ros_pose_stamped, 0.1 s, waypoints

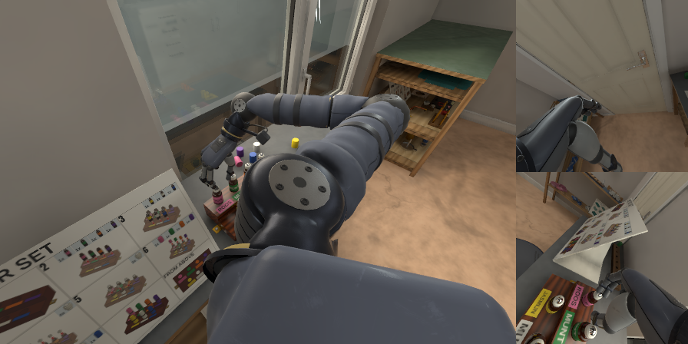R 271 -479 136, 1 1 -100, 65 76 1, 33, tips 15 23 124, 25 72 125, 6 70 125, -10 41 66, -21 39 60. L 440 321 475, 0 0 -100, -100 0 0, 96, tips 15 12 123, 21 -106 124, 4 -106 125, -13 -107 122, -28 -104 102. Base. Head -77 46. Camera 68 -77 623, 16 -68 -72, -97 -22 0
right_pose: {position: {x: 0.2705, y: -0.4787, z: 0.1358}, orientation: {x: 0.344, y: 0.939, z: 0.004, w: 0.001}}
right_gripper: {position: 0.0325}
right_thumb: {thumb_x: 0.0150, thumb_y: 0.0231, thumb_z: 0.1243}
right_index: {index_x: 0.0246, index_y: 0.0715, index_z: 0.1254}
right_middle: {middle_x: 0.0065, middle_y: 0.0698, middle_z: 0.1249}
right_ring: {ring_x: -0.0097, ring_y: 0.0406, ring_z: 0.0658}
right_little: {little_x: -0.0210, little_y: 0.0387, little_z: 0.0597}
left_pose: {position: {x: 0.4398, y: 0.3209, z: 0.4753}, orientation: {x: 0.707, y: -0.707, z: 0.000, w: 0.001}}
left_gripper: {position: 0.0960}
left_thumb: {thumb_x: 0.0151, thumb_y: 0.0120, thumb_z: 0.1231}
left_index: {index_x: 0.0211, index_y: -0.1057, index_z: 0.1242}
left_middle: {middle_x: 0.0040, middle_y: -0.1062, middle_z: 0.1253}
left_ring: {ring_x: -0.0125, ring_y: -0.1069, ring_z: 0.1215}
left_little: {little_x: -0.0281, little_y: -0.1044, little_z: 0.1022}
base: {forward: 0.0000, left: 0.0000, turn_left: 0.000}
head: {pan: -1.345, tilt: 0.804}

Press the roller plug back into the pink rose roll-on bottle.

right_pose: {position: {x: 0.2708, y: -0.4799, z: 0.1262}, orientation: {x: 0.350, y: 0.937, z: 0.000, w: -0.002}}
right_gripper: {position: 0.0327}
right_thumb: {thumb_x: 0.0151, thumb_y: 0.0233, thumb_z: 0.1245}
right_index: {index_x: 0.0241, index_y: 0.0704, index_z: 0.1254}
right_middle: {middle_x: 0.0067, middle_y: 0.0708, middle_z: 0.1250}
right_ring: {ring_x: -0.0097, ring_y: 0.0407, ring_z: 0.0654}
right_little: {little_x: -0.0207, little_y: 0.0387, little_z: 0.0597}
left_pose: {position: {x: 0.4404, y: 0.3200, z: 0.4751}, orientation: {x: 0.707, y: -0.707, z: 0.000, w: 0.000}}
head: {pan: -1.344, tilt: 0.804}
